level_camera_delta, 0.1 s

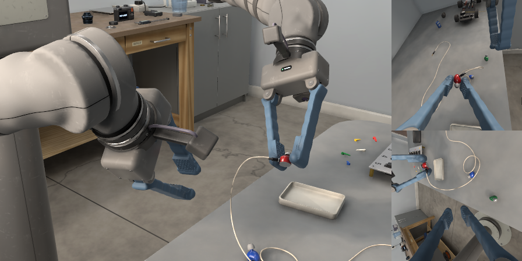R -15 299 533, 36 74 57, -22 66 -72, 20. L 136 285 570, -15 68 -71, -74 40 54, 16. Camera 1251, 0 39 92, 100 0 0

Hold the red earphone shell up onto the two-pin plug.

R459484475490499507500 L531455481513496495484
